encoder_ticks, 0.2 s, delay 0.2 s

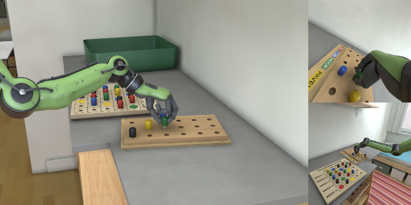R joints 23 37 75 -64 46, 584 -540 856, 14 -17 -97, 62 -75 22, 15, tips 15 31 124, 23 61 125, 6 61 125, -10 40 62. Torso joints 680. Base. Camera -211 -1211 1299, 70 63 -35, 66 -75 -1
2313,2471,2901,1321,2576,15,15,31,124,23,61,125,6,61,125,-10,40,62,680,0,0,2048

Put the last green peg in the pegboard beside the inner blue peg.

2299,2468,3051,1188,2580,0,16,41,121,22,56,124,6,58,123,-10,40,59,680,0,0,2048
